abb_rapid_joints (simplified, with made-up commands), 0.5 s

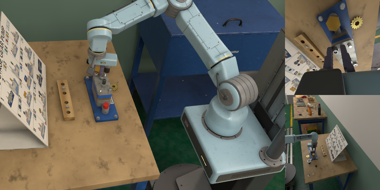R joints -109 -65 -103 97 -93 90 96, 529 -258 100, 0 0 -100, -98 21 0, 19. Torso joints 524. Camera 821 788 1071, -32 -65 -69, -94 28 17
MoveAbsJ [-109.5,-65.1,-102.8,97.3,-92.8,89.8,96.5], v10, fine, tool0;
g_MoveTo 18.9;
Set_torso [523.7];

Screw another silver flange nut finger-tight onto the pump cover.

MoveAbsJ [-110.5,-64.9,-102.9,97.2,-92.3,89.5,48.5], v20, fine, tool0;
